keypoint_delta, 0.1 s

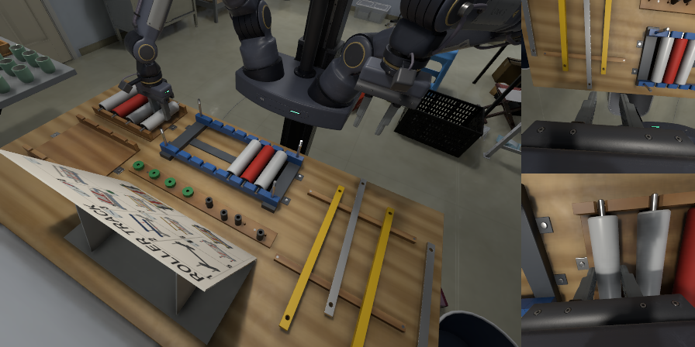R -305 537 683, 1 100 0, -88 1 47, 37. L 251 312 401, 0 100 0, -88 0 48, 36. Camera 1372, 5 77 63, 100 -7 0

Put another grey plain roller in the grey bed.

R501494500466500517531500482 L500500500
